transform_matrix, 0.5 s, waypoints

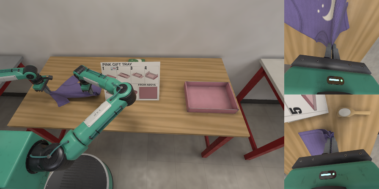R 573 -201 905, -1 0 -100, -100 0 1, 4. L 571 129 905, 0 0 -100, -100 0 0, 4. Base. Camera -57 -642 1777, 58 6 -81, 5 -100 -4
right matrix: -0.004 -1.000 -0.011 0.573 -1.000 0.004 0.001 -0.201 -0.001 0.011 -1.000 0.905; gripper: 0.004
left matrix: -0.004 -1.000 0.001 0.571 -1.000 0.004 0.002 0.129 -0.002 -0.001 -1.000 0.905; gripper: 0.004
base: 0.000 0.000 0.000

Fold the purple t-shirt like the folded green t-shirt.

right matrix: -0.004 -1.000 -0.001 0.613 -1.000 0.004 -0.009 -0.202 0.009 0.001 -1.000 0.953
left matrix: 0.000 -1.000 -0.002 0.611 -1.000 0.000 0.009 0.130 -0.009 0.002 -1.000 0.954
base: 0.000 -0.001 0.000
